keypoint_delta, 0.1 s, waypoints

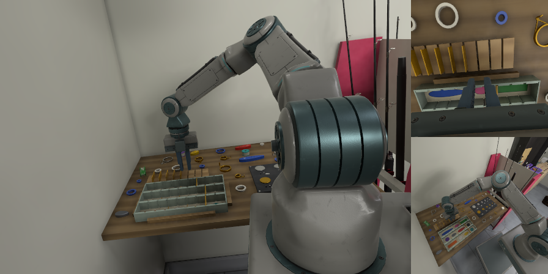R -124 418 834, 0 100 -1, 100 0 1, 16. Base. Camera 485, -4 35 93, 99 12 0

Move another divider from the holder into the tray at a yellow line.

R479508529499501502499500501 B500500500
